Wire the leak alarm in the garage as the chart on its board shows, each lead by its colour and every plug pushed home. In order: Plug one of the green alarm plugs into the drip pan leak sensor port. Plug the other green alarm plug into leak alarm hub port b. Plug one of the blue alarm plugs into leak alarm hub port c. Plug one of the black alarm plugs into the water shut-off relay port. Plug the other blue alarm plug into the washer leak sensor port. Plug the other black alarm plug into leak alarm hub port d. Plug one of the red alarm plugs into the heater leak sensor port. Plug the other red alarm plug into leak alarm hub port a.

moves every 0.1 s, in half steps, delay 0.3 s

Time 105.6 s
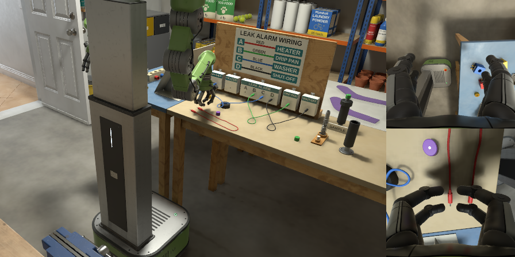C528 R527679665500600500427500432020t518482631i518518631m482518630r482482630e500632594 L364657740500600500564500577126t518574647i518426647m482426647r482574647e404610676

R503500499
hold
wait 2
R500514500
R499528502
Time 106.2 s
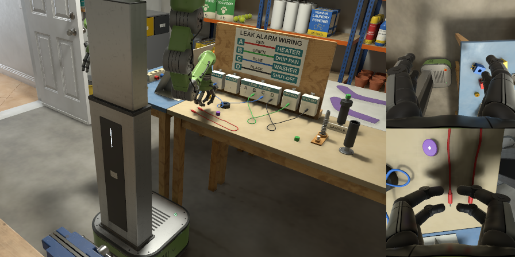C528 R527680665500600500427500432020t518482631i518518631m482518630r482482630e500632594 L364657740500600500564500577126t518574647i518426647m482426647r482574647e404610676

R500536500
R500538500500500500500
R499532497
R499522497
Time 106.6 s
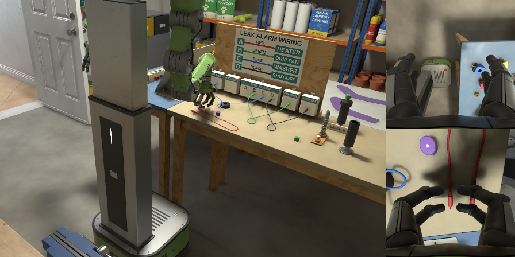C528 R527684666500600500427500432020t518482631i518518631m482518630r482482630e500633594 L364657740500600500564500577126t518574647i518426647m482426647r482574647e404610676

R499514497
R501506496
R501502496
hold
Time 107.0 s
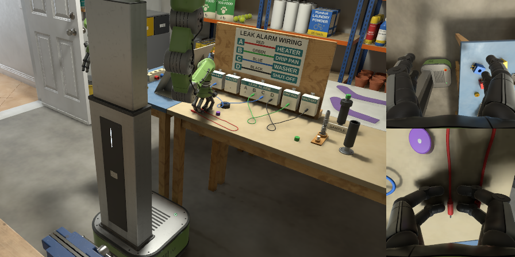C528 R526690666500600500427500432020t518482631i518518631m482518630r482482630e500634594 L364657740500600500564500577126t518574647i518426647m482426647r482574647e404610676

hold
R501502498500502500500t500504500i500495500m500495500r500505500
hold
Rt500504500i500495500m500495500
R500502496t500503500i500495500m500495500r500505500
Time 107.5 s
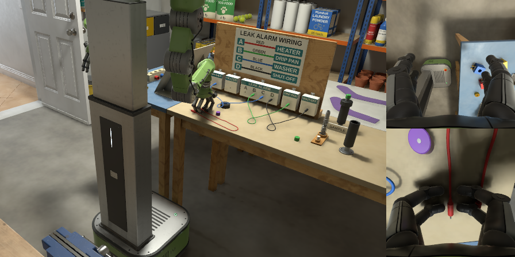C528 R526690666500600500427500432020t518482630i518518630m482518630r482482630e500634594 L363657740500600500564500577126t518574647i518426647m482426647r482574647e404610676

Rt500503500i500495500m500495500
Rt500503500i500495500m500500501r500500501
Rt500503500i500495500m500501500r500499500
Rt500504500i500495500
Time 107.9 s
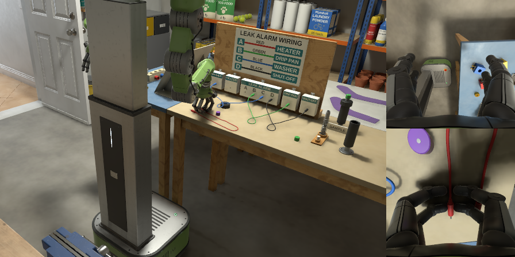C528 R526690666500600500426500432008t518487630i518512630m482512630r482487630e500634594 L364657740500600500564500577126t518574647i518426647m482426647r482574647e404610676

Rt500504500i500495500
Rt500504500i500495500
Rt500504500i500495500
Rt500503497i500494496m500495497r500506497
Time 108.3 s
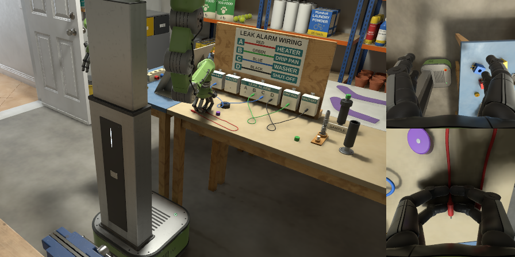C528 R526690666500600500426500432000t518491631i518507631m482513630r482486630e500634594 L364657740500600500564500577126t518574647i518426647m482426647r482574647e404610676

Rt500510492i500484488m500484491r500516491
Rt500516487i500476480m500476484r500524484
R501496498t500517487i500475479m500476483r500524483
R501486496i500475480
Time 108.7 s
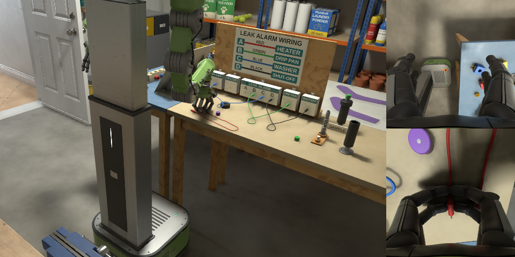C528 R526690666501600500426500432000t519492631i518506631m482511630r482488630e500634594 L363657740500600500564500577126t518574647i518426647m482426647r482574647e404610676

R501470498t500517487
R501462498
R499474497
hold
